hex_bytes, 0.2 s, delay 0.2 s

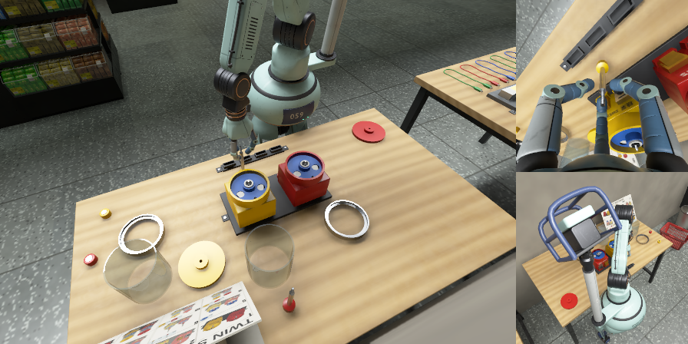R -77 593 603, 0 100 1, 68 0 -74, 27, tips 0 -22 146, 19 11 147, -19 11 147. Base. Camera 718, -2 76 65, 100 3 0

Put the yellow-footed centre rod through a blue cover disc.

8077FC88A800800800CE2800800800800800800800800800800800800
